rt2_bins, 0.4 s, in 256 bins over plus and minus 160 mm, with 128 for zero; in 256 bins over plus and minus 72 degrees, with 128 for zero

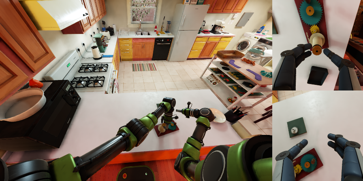R 547 -449 1070, 56 -11 -82, -21 -98 -2, 54, tips 0 -36 146, 12 35 147, -12 35 147. L 445 -261 1041, 0 0 -100, -100 7 0, 31, tips 0 24 146, 12 -24 147, -12 -24 147. Base. Camera 130 6 1808, 69 -5 -72, -6 -100 1

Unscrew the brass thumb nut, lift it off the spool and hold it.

0 128 128 128 128 128 128 144 128 128 128 128 128 128 128 128 128 128 128 128 128 127 148 220 128 123 126 128 132 127 128 132 127 128 128 128
